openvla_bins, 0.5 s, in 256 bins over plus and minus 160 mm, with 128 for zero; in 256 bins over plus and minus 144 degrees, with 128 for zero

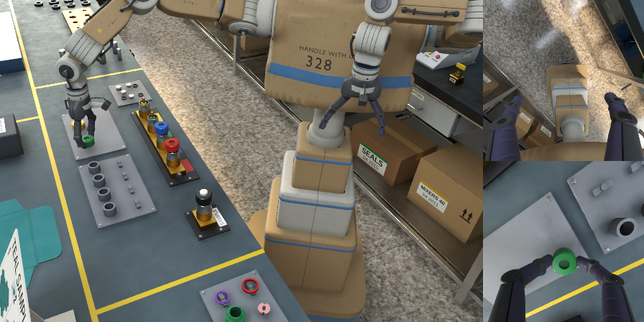R -452 -64 1317, -4 78 62, -13 61 -78, 33, tips 0 -24 145, 0 26 146. L 281 -85 1137, -3 78 63, -99 -12 9, 126, tips 0 75 146, 0 -74 147. Base. Camera 828, 4 -78 -63

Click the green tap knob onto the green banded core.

198 77 128 128 128 128 37 128 128 128 128 128 128 128 128 128 128 128 128 255 128 128 128 128 128 128 128 128 128
